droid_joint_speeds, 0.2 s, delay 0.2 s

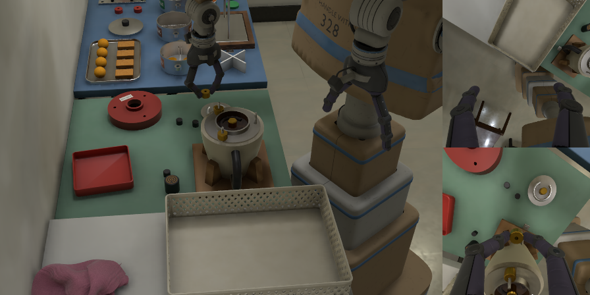R joints 116 43 -125 129 -65 3 0, 306 -288 165, -1 1 -100, -99 15 1, 19, tips 0 -17 146, 0 18 146. L joints 149 27 -119 114 -70 46 -98, 332 222 381, 0 0 -100, 0 -100 0, 126, tips 0 75 146, 0 -74 147. Torso joints 480. Base. Camera 1102 774 1103, -47 -59 -65, -78 63 0

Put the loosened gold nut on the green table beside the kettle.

[-0.71, 0.05, -0.06, -0.54, 0.33, -0.45, 0.56, 0.97, 0.000, 0.000, 0.000, 0.000, 0.000, 0.000, 0.01, 0.00, 0.00, -0.01, -0.01, 0.01, -0.01, 0.00, 0.000, 0.000, 0.000, 0.000, 0.000, 0.000, -0.004, 0.000, 0.000, 0.00]
